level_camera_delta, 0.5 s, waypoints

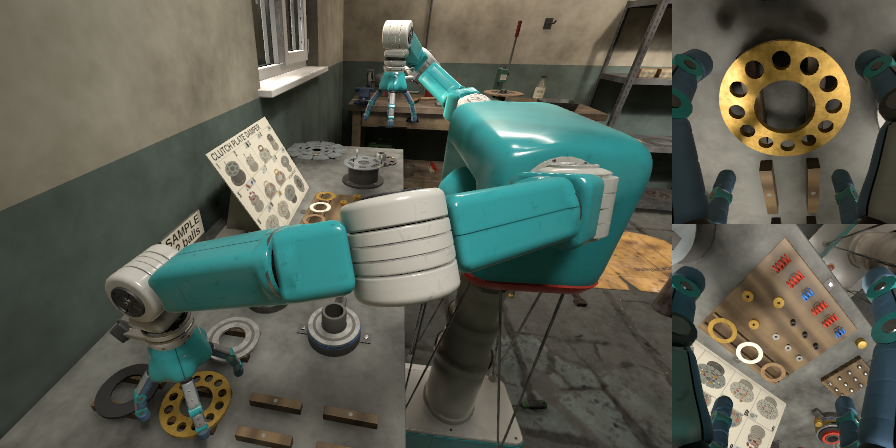R 163 214 993, 0 100 0, -12 0 -99, 126, tips 0 -72 123, 71 0 123, 0 71 123, -71 0 123. L -212 464 290, 1 100 0, -52 1 86, 120, tips 0 66 123, 67 0 123, 0 -67 123, -66 0 123. Camera 1366, 0 51 86, 100 -1 0

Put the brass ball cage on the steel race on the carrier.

R500500500i500500500m500500500r500500500 L496527502500500500499t500499500i500500500m500501500r501500500
